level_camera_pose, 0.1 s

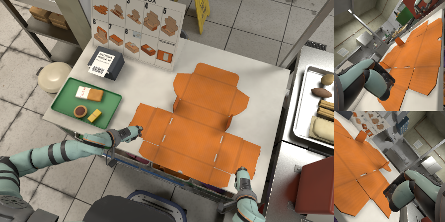R 242 915 120, 6 95 30, 19 -30 93, 0, tips 18 37 68, 15 39 104, 5 37 62. L -125 913 270, 26 95 17, -80 31 -52, 0, tips 18 -37 67, 14 -41 105, 5 -37 62. Base. Camera 978, -2 93 38, 100 2 0
R560729280506595530519470593000t500500500i500500500m500500500 L469728318526595517420531448000t500500500i500500500m500500500 B500500500

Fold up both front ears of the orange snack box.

R560730279506595530519469593000i499501500m500499500 L468729317m500501500
